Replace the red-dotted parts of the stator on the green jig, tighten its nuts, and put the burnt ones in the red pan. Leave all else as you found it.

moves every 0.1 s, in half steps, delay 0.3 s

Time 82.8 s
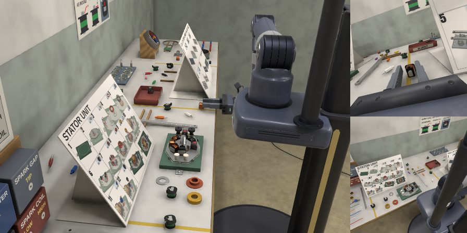C527 R532657601401507507507500600033e594574627

R496482484506462435500
R497490487510462436500
R499494487515458440500
R500498490518454443500
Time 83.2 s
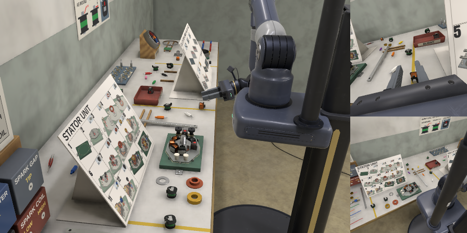C527 R532652599410541488487499599033e583540618

R501502494523452448500
R503504497526446453500
R504506499529442458500
R505508503532440465500
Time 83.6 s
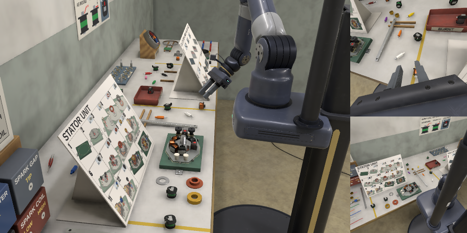C527 R532651598443577472455500590033e567520601

R503512505532440471500
R502514509535436476500
R500514510533436484500
R500514510532438487500
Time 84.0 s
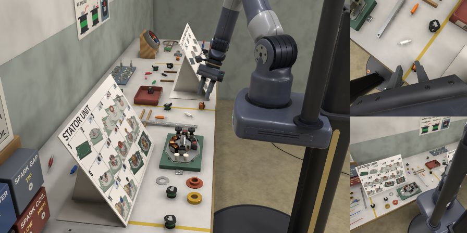C527 R533653599480595476421499562033e554515591

R500512508525452492500
R499508506516466496500
R500504502509482498500
hold
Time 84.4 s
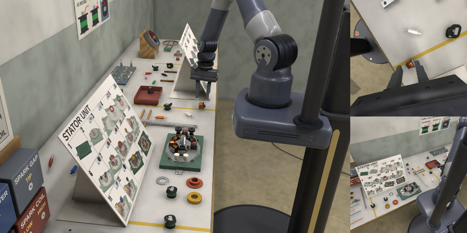C527 R532656601498600495402499520033e547515586

hold
R502500500
hold
hold
